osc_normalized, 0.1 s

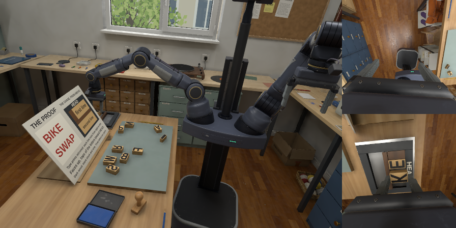R 173 -772 65, -1 0 -100, 23 -97 0, 49. L 443 219 415, 0 0 -100, 0 -100 0, 110. Base. Camera 1176 -52 667, -87 -21 -45, -28 96 8

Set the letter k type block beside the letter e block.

[0.002, 0.004, -0.018, 0.000, 0.000, 0.000, 0.16, 0.000, 0.000, 0.000, 0.000, 0.000, 0.000, -1.00, 0.000, 0.000, 0.000]
